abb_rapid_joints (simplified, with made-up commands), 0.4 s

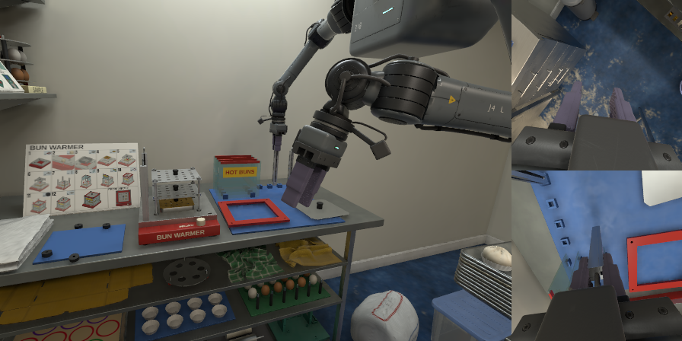R joints 51 99 -108 89 -35 5 -109, 166 -670 257, -1 -2 -100, -21 98 -1, 19. L joints -33 4 3 137 -35 -82 -9, 296 224 318, 34 0 -94, -67 -70 -25, 42. Torso joints 775. Base. Camera 429 677 482, -12 -96 -25, -99 11 5
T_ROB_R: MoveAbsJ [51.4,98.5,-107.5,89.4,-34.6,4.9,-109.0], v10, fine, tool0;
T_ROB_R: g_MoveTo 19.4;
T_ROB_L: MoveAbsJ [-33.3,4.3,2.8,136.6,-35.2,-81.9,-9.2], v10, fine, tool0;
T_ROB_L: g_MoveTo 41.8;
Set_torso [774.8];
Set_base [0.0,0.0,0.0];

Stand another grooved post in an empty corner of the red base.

T_ROB_R: MoveAbsJ [53.4,93.8,-100.7,101.4,-43.2,-6.5,-92.4], v400, fine, tool0;
T_ROB_R: g_MoveTo 0.4;
Set_base [0.1,0.0,0.0];
